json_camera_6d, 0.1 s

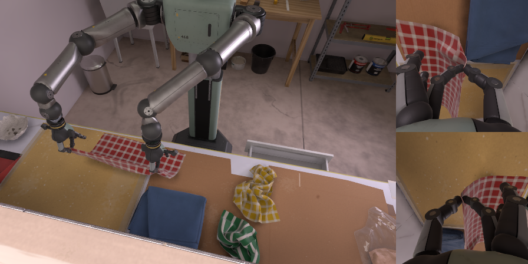R -590 77 1136, -5 70 71, 22 -69 69, 0, tips 0 -8 145, 23 77 145, 0 7 148, -23 84 143. L -180 154 1079, -3 70 71, -22 69 -69, 0, tips 0 11 143, 23 -78 145, 0 -1 146, -23 -78 145. Base. Camera 1979, 1 -61 -79
{"right": {"position": [-0.590, 0.077, 1.136], "rotation": [-0.975, -0.186, 0.120, 0.217, -0.687, 0.693], "gripper": 0.000, "thumb": [0.000, -0.008, 0.145], "index": [0.023, 0.077, 0.145], "middle": [0.000, 0.007, 0.148], "ring": [-0.023, 0.084, 0.143]}, "left": {"position": [-0.180, 0.154, 1.079], "rotation": [0.974, 0.181, -0.134, -0.223, 0.689, -0.690], "gripper": 0.000, "thumb": [0.000, 0.011, 0.143], "index": [0.023, -0.078, 0.145], "middle": [0.000, -0.001, 0.146], "ring": [-0.023, -0.078, 0.145]}, "base": [0.000, 0.000, 0.000]}

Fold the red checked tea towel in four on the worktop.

{"right": {"position": [-0.584, 0.071, 1.147], "rotation": [-0.973, -0.192, 0.126, 0.225, -0.693, 0.685], "gripper": 0.000, "thumb": [0.000, 0.017, 0.131], "index": [0.023, 0.077, 0.145], "middle": [0.000, -0.031, 0.122], "ring": [-0.023, 0.089, 0.140]}, "left": {"position": [-0.174, 0.154, 1.083], "rotation": [0.966, 0.207, -0.156, -0.257, 0.695, -0.671], "gripper": 0.000, "thumb": [0.000, -0.009, 0.132], "index": [0.023, -0.079, 0.145], "middle": [0.000, 0.030, 0.123], "ring": [-0.023, -0.078, 0.145]}, "base": [0.000, 0.000, 0.000]}
